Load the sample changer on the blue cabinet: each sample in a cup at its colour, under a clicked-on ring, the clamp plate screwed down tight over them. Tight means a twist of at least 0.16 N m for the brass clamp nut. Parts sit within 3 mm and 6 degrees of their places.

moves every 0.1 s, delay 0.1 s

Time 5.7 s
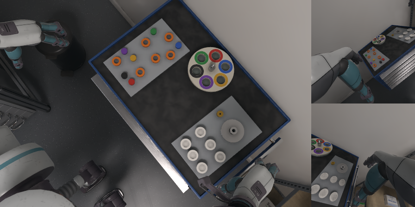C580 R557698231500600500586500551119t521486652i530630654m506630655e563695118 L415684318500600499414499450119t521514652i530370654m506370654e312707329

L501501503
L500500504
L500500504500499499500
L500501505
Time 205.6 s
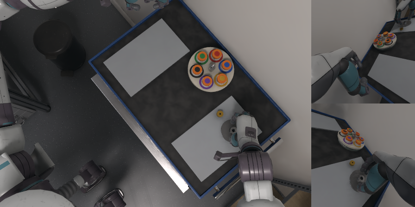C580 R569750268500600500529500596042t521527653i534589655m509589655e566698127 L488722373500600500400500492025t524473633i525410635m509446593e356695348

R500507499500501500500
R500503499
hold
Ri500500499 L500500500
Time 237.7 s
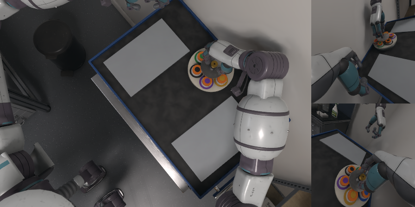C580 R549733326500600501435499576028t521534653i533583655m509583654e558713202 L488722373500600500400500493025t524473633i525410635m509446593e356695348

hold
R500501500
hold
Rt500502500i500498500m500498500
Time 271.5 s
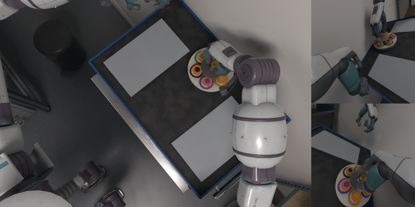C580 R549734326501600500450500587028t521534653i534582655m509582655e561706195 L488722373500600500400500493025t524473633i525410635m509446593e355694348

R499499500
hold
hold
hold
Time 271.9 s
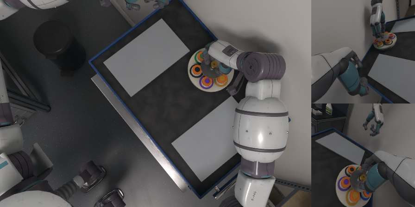C580 R548734325500600499441501581028t521534653i534582655m509582655e559708199 L488722373500600500400500493025t524473633i525410635m509446593e356694348

hold
R501501501501501500500t501503500i500497500m500496500
R502501502501503500500t501505500i500495500m500495500
R502501501500504500500i500495500m500495500
R501500500500505500500t500504500i500495500m500495500
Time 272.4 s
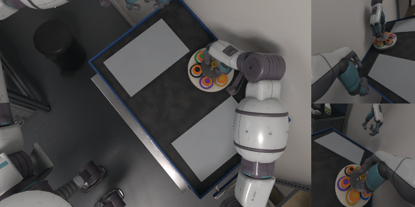C580 R549734326500600500442500581025t521535653i534581655m509580655e559709199 L488722373500600500400500493025t524473633i525410635m509446593e355694348

R500500500500506500500t500504500i500499500m500495500
R500500499501509500500t500501500i500498500m500499500
R501501499501518500500t501505498i499496498m500498498
R500501498500527500500t501510497i499494498m499496497
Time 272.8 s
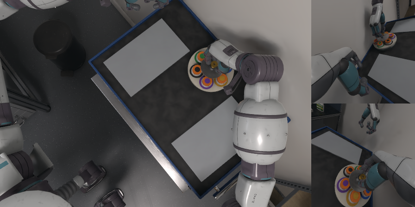C580 R549734326500600500450500587018t521538654i534577655m509576655e560708197 L488722373500600500400500493025t524473633i525410635m509446593e355694348

R499500499500534500500t501513496i498492498m499494497e507484478
R499499499501538499500t502512497
R499499499501541499500t504510497i499494498
R500499499501542500500
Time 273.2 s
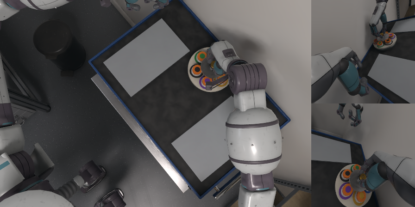C580 R549734326500600499493501600015t518541652i534576655m509576654e563703189 L488722373500600500400500493025t524473633i525410635m509446593e356696348

R499500499501542500500t507511497i498493498
R499500500500543499500i498493498
R498500500500547499500
R498500500500546499500
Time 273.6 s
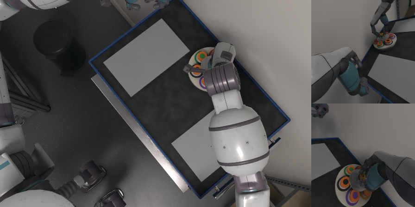C580 R549734325500600500551500586015t519541652i534577655m508575654e561695190 L488722373500600500400500493025t524473633i525410635m509446593e356695348

R498499501500539499500i498490497m500498500
R499499501499529499500
R499500501499519499500e489490519
R499500501499510499500
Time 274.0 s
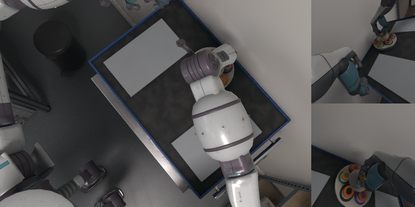C580 R548734325500600501588500547014t519541652i534577655m508574654e556690200 L488722373500600500400500493025t524473633i525410635m509446593e356695348

R499500501499504499500t507512497i498492497
hold
R500500500499501500500
hold
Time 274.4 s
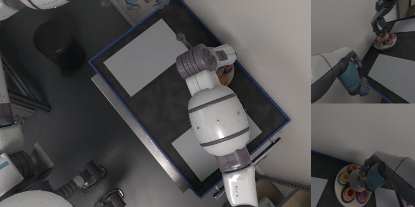C580 R548734326501600500592499538014t519540652i534577654m508573654e554688203 L488722373500600500400500493025t524473633i525410635m509446593e356695348

hold
R499500501500501500500t507515496i498490497m500496498
R499500501500502500500t507526491i497485495m500491496
R499500501500503500500t506527490i497484494m500490495
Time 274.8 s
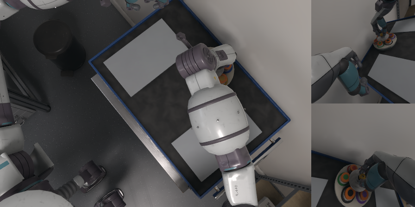C580 R548734326501600500593499538014t522541652i534577654m508573654e554688203 L488722373500600500400500493025t524473633i525410635m509446593e356695348

R500500501500503500500t506528489i497483494m500489495
R500500501500503500500t506530488i497482493
R500500501500503500500
R500500502500503500500
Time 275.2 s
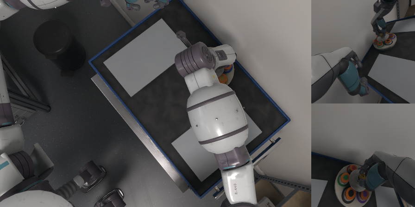C580 R548734326501600500594499534013t522542652i534577654m509573653e554688204 L488722373500600500400500493025t524473633i525410635m509446593e356695348

R500500502500503500500
R500500501500503500500
R500500501500504500500
R500499502500506500500
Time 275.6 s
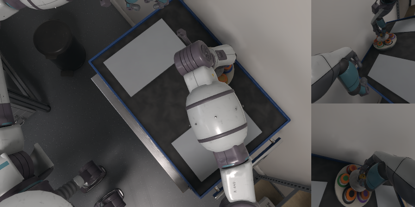C580 R548734326500600500595500530013t521541652i534576654m509573653e553688205 L488722373500600500400500493025t524473633i525410635m509446593e356695348

R500499502500508500500
R500499501500510500500
R501500501500511500500
R501500501500510500500
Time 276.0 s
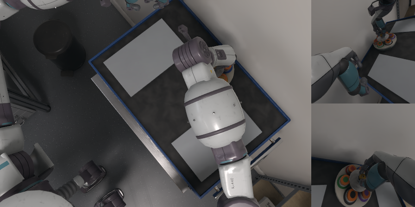C580 R548734326500600500598500522013t520542652i534576654m509573654e552688208 L488722373500600500400500493025t524473633i525410635m509446593e356695348

R501499501500510500500
R501500501500510500500t511530488i497483494m499488494
R501500501500510499500e493495509
R501499501500507499500
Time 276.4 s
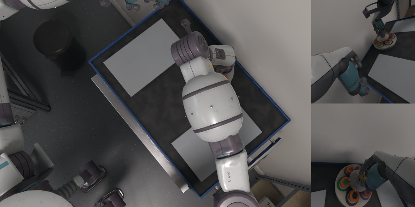C580 R548734326500600500600500508013t518541652i534575654m509574654e550688212 L488722373500600500400500492025t524473633i525410635m509446593e356695348

hold
hold
hold
R501500501500505500500
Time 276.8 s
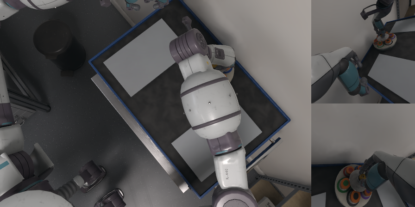C580 R548734326501600500600499501012t518541652i534575654m509574653e548687213 L488722373500600500400500493025t524473633i525410635m509446593e356695348

R501500501500509500500t513530488e493492507
R501500501500510500500
R502499501500510500500e491488508
R502499501500511500500e490489509
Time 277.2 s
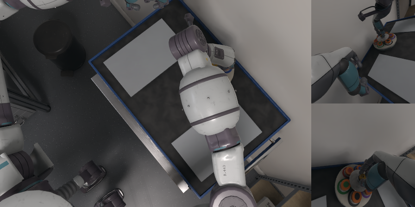C580 R548734326500600500600500491012t518542652i534575654m509574653e546685215 L488722373500600500400500493025t524473633i525410635m509446593e356695348

R502499501500511500500e490489509
R501499501500511500500t514531487e490491510
R502499500500511500500e490490509
R502500500500511500500e490491509
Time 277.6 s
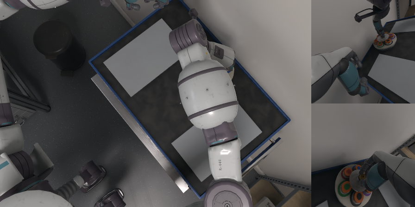C580 R548734326500600500598500479012t518541652i534575654m509574653e543681218 L488722373500600500400500493025t524473633i525410635m509446593e356695348

R502499501500510499500
R502499501500507499500e493495507
R502500500500504500500t516531488
hold
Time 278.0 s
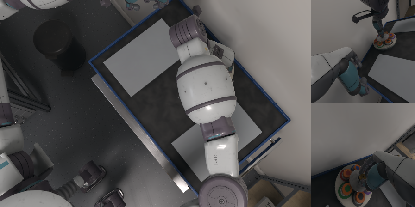C580 R548734326501600500595499468013t517541652i535575654m509574653e540679221 L488722373500600500400500493025t524473633i525410635m509446593e356695348

Rt517531487i496483494
hold
R502500501500505500500e495497505
R502500502500509500500t516532487i496481493m499493497e491494508
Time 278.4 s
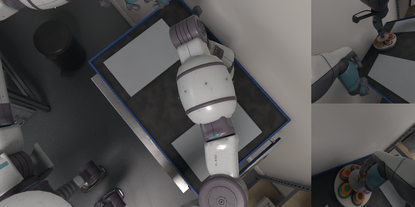C580 R548734325500600500594500467011t520541652i534576655m509569651e540678221 L488722372500600500400500493025t524473633i525410635m509446593e356695348

R502500503500510500500i496480492m499496499
R503500503500510500500e489494511
R503500502500510500500e489493509
R502500501500509500500e489491508
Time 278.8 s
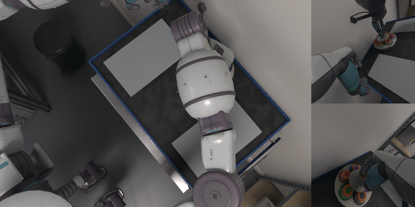C580 R548734326500600500589500455012t527541653i534576654m507570652e537676224 L488722373500600500400500493025t524473633i525410635m509446593e356695348

R502500501500508500500t502530487
R501500500500507500500t493523491m501493497e492495507
R497499501500504500500t487510496i498488496m500489495
hold
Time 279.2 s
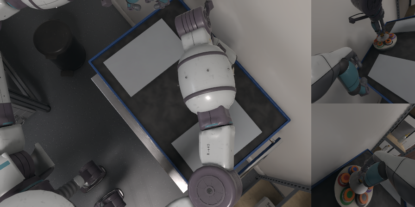C580 R549735326500600500584500446000t539563645i532569652m507568652e533674227 L488722373500600500400500493025t524473633i525410635m509446593e356695348

Ri499489497m500490496
R495499501t487509496i499487495m500490495
Rt491508497m500490496
Rt490498501i499494497m501499498
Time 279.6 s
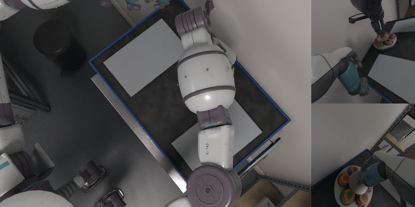C580 R550734326501600500583499444000t539563645i533570654m508567652e533673227 L488722373500600500400500493025t524473633i525410635m509446593e356695348

R495499502500497500500t487476507i500510500m501514501
R495499502500496500500t486464508i501515500m501525502
R495499502500496500500t485464509i501513501m501523503
R494502500500497501500t481457508i501514501m500515502
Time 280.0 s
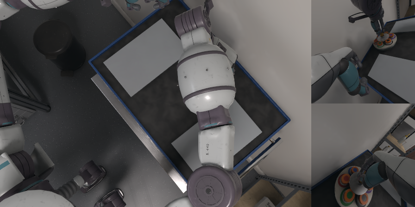C580 R550734326501600500584499446001t538558646i533579654m509579653e533673227 L488722373500600500400500492025t524473633i525410635m509446593e356695348

R497502499500497500500t483469501m500505500
R500499499500497500500t494491500m500501500
R500500500500497500500t500503500
Rt503509500
